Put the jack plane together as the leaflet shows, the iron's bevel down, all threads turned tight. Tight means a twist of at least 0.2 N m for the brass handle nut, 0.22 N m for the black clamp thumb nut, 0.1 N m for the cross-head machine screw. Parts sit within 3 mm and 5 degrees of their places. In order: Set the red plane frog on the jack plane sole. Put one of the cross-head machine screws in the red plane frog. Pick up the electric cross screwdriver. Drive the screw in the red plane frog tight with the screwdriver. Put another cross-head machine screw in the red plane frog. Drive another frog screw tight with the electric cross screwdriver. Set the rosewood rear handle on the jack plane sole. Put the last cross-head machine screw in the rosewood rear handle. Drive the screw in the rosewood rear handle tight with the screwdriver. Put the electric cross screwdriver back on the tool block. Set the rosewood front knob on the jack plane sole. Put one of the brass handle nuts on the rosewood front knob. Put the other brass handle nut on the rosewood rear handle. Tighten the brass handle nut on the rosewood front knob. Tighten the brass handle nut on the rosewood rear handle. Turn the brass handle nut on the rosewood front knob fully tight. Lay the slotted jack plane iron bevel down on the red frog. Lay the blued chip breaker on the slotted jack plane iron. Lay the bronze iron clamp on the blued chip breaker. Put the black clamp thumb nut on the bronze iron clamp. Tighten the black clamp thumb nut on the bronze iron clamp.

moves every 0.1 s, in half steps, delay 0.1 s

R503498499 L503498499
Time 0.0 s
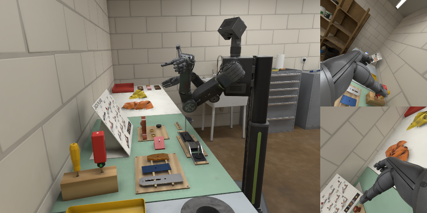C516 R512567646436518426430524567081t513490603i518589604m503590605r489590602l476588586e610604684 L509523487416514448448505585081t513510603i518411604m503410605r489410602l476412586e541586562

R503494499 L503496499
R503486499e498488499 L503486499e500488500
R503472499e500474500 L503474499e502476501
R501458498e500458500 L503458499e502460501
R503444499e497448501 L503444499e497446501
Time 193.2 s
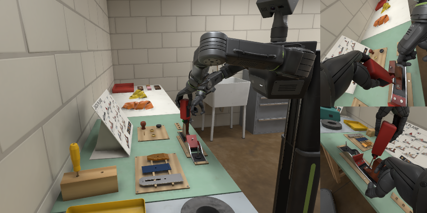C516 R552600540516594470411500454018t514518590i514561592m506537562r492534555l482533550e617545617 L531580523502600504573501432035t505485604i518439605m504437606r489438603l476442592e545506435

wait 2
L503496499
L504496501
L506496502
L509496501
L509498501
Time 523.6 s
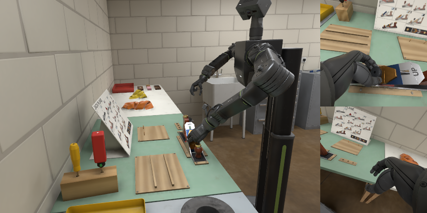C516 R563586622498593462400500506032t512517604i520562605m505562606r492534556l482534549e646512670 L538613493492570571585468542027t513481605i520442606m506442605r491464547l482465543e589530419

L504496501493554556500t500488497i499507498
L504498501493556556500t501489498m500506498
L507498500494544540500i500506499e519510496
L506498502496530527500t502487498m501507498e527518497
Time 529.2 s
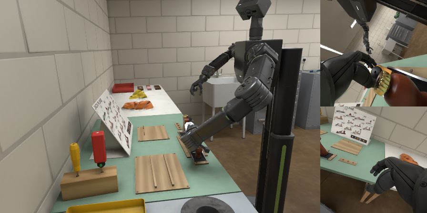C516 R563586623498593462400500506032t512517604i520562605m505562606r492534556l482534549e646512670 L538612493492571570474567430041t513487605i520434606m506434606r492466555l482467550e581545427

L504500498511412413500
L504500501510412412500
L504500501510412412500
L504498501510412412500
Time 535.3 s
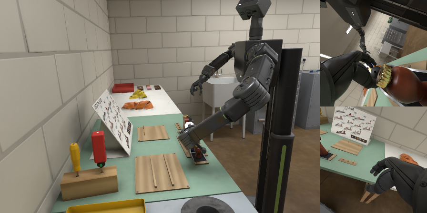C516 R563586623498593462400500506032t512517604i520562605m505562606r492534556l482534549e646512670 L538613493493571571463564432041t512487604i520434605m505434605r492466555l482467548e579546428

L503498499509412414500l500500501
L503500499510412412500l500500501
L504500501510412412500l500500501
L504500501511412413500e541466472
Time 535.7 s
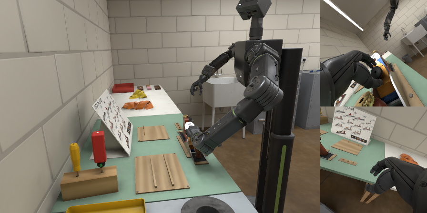C516 R563586623498593462400500506032t512517604i520562605m505562606r492534556l482534549e646512670 L537613493492571571530569434040t512487604i520434605m505434605r492466555l482467549e587543423

L503498499510410415500
L503498499509412414500
L506500499509416416500
L507500500509424424500
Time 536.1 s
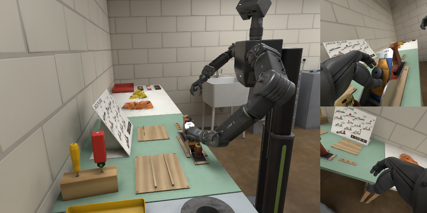C516 R563586623498593462400500506032t512517604i520562605m505562606r492534556l482534549e646512670 L537612493491570571583544467041t512487604i520434605m505434605r492466555l482467550e593537419

L509500501507432430500
L508498503508436432500
L508498503508438435500
L508500503508444440500t500496500i500504500m500503500
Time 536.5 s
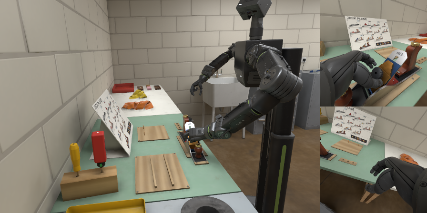C516 R563586623498593462400500506032t512517604i520562605m505562606r492534556l482534549e646512670 L537612493491570571599510503041t512487604i520434605m505434605r492466555l482467550e595534418

L508502503506458453500t500495500i500505500m500505500
L507502500503472468500
Lt500496500i500504500m500504500
L503498499498498499500t500496500i500504500m500504500
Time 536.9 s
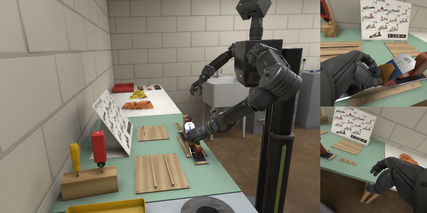C516 R563586623498593462400500506032t512517604i520562605m505562606r492534556l482534549e646512670 L538613493492570571597488522031t512483604i520439605m505438605r492466555l482467550e594533418

L500498500497520522500i500504500m500504500
L500498500495540543500i500501500m500501500
L501500498493556556500t501492498i500502499m500502499r500500498l500500499
L504502498492562560500t501486497i499504499m500504498l501500498e503514502
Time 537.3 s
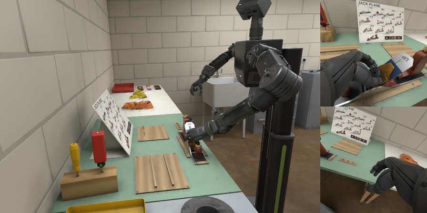C516 R563586623498593462400500506032t512517604i520562605m505562606r492534556l482534549e646512670 L537612493491570570600506507029t513483605i520442605m505440605r492466555l482467549e595534418

L504504498492564560500m500505498r500500497
L501502498492568568500t499486497i499505500m500506499l501499498
L501502498492576575500t498486497i500505499m500505499r500500498l500500498e474522513
L503502499490584581500t497486497r500500498l500500498
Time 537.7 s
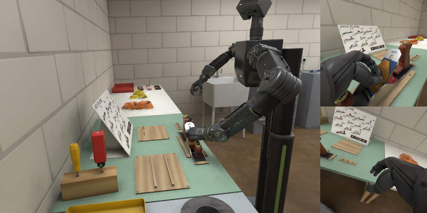C516 R564586623498593462400500506032t512517604i520562605m505562606r492534556l482534549e646512670 L538612493490571570587540472027t516482605i520443605m505442605r492466552l482466547e594537419

L504502498490590585500r500500498l500500498
L503504499490592585500t495485497r500500498
L501504498489592587500r500500498l500499498
L501502498489590587500
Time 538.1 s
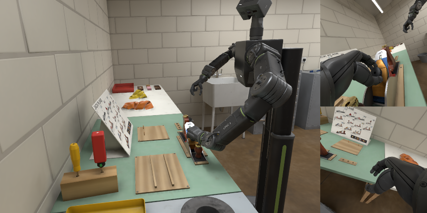C516 R563586623498593462400500506032t512517604i520562605m505562606r492534556l482534549e646512670 L538612493491570571537568437027t515481605i520443605m505442605r492466550l482466545e588542423

L499502497489590587500r500499498l500499498
L498502499489590587500
L497500501488590589500e442502531
L497500501489590590500
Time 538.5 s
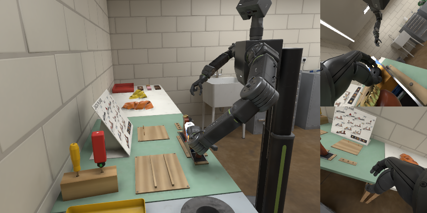C516 R563586623498593462400500506032t512517604i520562605m505562606r492534556l482534549e646512670 L538613493492571570470566431026t514480605i520442605m505440605r492465548l482465543e580545427

L497498501489590590500t498488497m500507498r500499499
L496498502490590588500
L496498502490590588500
L498498503490590588500
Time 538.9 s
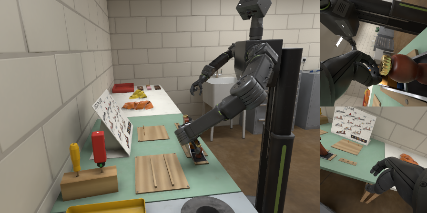C516 R563586623498593462400500506032t512517604i520562605m505562606r492534556l482534549e646512670 L538613493492570570416534457027t514480605i520442605m505440605r492465547l482465543e573544431

L498496503489590590500
L498496503489590590500
L499496504489590590500
L499496504492572572500
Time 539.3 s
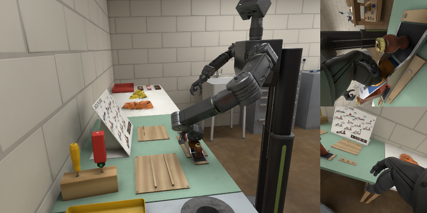C516 R563586623498593462400500506032t512517604i520562605m505562606r492534556l482534549e646512670 L538613493492571570401486502027t514480605i520442605m505441605r492465547l482465543e571540430

L499496504495546545500
hold
L502496504
hold
